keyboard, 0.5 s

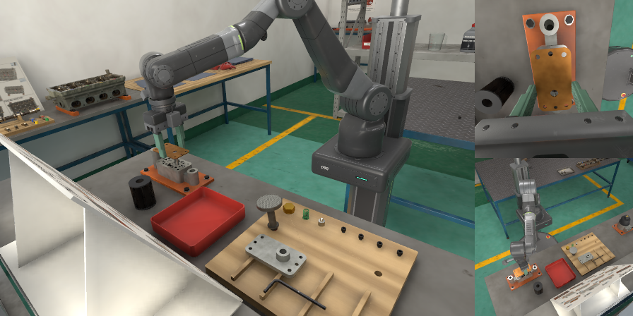R -211 365 781, 1 100 0, 65 -1 76, 57. Base. Camera 465, -3 46 89, 100 7 0

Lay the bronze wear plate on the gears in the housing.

> f4 w1 k1 x9
